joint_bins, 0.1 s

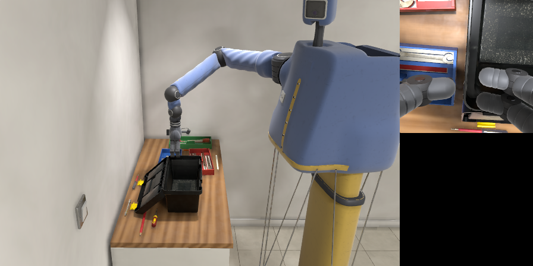R joints 82 73 -105 113 -69 -11 47, 580 -508 157, 0 0 -100, 14 99 0, 24, tips 0 -24 159, 15 23 160, -15 23 160. Torso joints 904. Base. Camera 718 1294 1061, -14 -91 -39, -99 15 1

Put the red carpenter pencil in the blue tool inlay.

133 130 133 132 120 132 131 93 128 125 131 128 131 131 128 130 131 128 128 128 128
